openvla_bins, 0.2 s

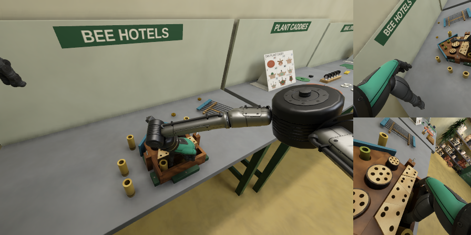R 23 166 568, -1 81 59, 88 -28 39, 59, tips 15 -4 124, 15 98 125, 6 43 74, -10 40 66, -21 39 59. L -363 -46 271, -1 81 59, -7 59 -80, 96, tips 15 12 123, 21 -106 124, 4 -106 125, -13 -107 122, -28 -104 102. Base. Head -5 31. Camera 522, 1 -81 -59

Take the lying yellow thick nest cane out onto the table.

128 130 129 128 128 128 157 128 128 128 128 128 128 128 128 128 128 128 128 128 128 128 128 128 128 128 128 128 255 128 128 128 128 128 128 128 128 128 128 128 128 128 128 128 128 128 128 128 128
